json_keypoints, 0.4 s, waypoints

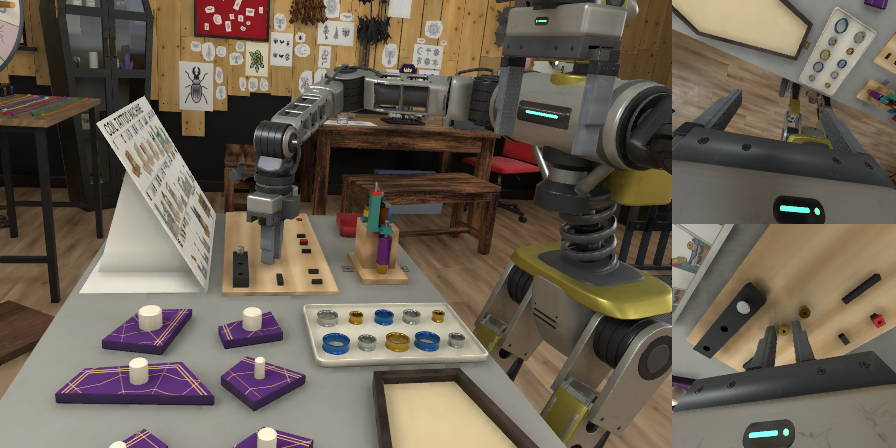R 493 -195 25, 0 0 -100, -64 -77 0, 23. L 328 252 319, 0 0 -100, 0 -100 0, 110. Base. Camera 728 706 383, -35 -89 -30, -94 35 7
{"right": {"points": [493.1, -194.7, 144.6, 506.6, -178.5, 24.6, 479.2, -211.1, 24.7]}, "left": {"points": [328.2, 251.5, 439.2, 328.3, 186.6, 319.2, 328.3, 316.6, 319.2]}, "base": [0.0, 0.0, 0.000]}

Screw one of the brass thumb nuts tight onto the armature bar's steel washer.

{"right": {"points": [492.0, -194.7, 149.1, 498.2, -187.1, 29.1, 485.4, -202.5, 29.1]}, "base": [-0.1, 0.0, 0.000]}
